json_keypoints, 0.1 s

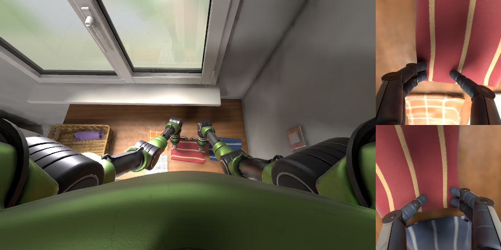R 333 -97 20, 2 -1 -100, 99 -13 2, 44, tips 0 -31 146, 12 30 147, -12 30 147. L 353 85 19, 1 0 -100, -99 13 -1, 43, tips 0 31 145, 12 -30 146, -12 -30 147. Base. Head 0 69. Camera 89 0 1071, 36 0 -93, 0 -100 0
{"right": {"points": [330.4, -96.2, 139.6, 301.4, -92.8, 18.9, 364.4, -100.8, 20.3], "thumb": [0.0, -30.8, 145.8], "index": [11.5, 29.9, 147.1], "middle": [-11.5, 29.9, 146.6]}, "left": {"points": [351.4, 85.2, 139.3, 321.5, 89.0, 18.9, 384.4, 80.9, 19.7], "thumb": [0.0, 30.8, 145.3], "index": [11.5, -29.8, 146.2], "middle": [-11.5, -29.7, 146.5]}, "base": [0.0, 0.0, 0.000], "head": [-0.001, 1.200]}

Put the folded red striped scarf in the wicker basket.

{"right": {"points": [330.2, -96.2, 137.1, 301.1, -92.8, 16.4, 364.2, -100.9, 17.8], "thumb": [0.0, -31.0, 145.8], "index": [11.5, 30.1, 147.1], "middle": [-11.5, 29.6, 147.3]}, "left": {"points": [351.1, 85.3, 136.4, 321.1, 89.1, 16.0, 384.1, 81.0, 16.8], "thumb": [0.0, 30.9, 145.2], "index": [11.5, -29.9, 146.1], "middle": [-11.5, -29.7, 146.2]}, "base": [0.0, -0.2, 0.000]}
